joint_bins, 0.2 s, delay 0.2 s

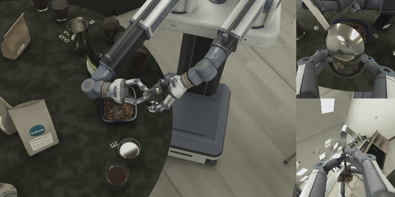R joints 24 72 193 106 -113 38, 607 -184 182, 10 93 36, 68 20 -71, 0, tips 0 -7 144, 12 6 146, -12 5 145. L joints -20 83 43 43 -56 24, 545 -160 68, 26 -70 -66, -94 -34 0, 68, tips 0 45 145, 12 -40 147, -12 -39 146. Torso joints 715. Camera 1418 -26 1297, -57 -11 -81, -24 97 4

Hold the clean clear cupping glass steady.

128 128 128 128 128 128 0 128 128 128 128 128 128 128 128 128 128 128 128 128 128 128 106 128 128 128 128 128 128 128 128 128 128
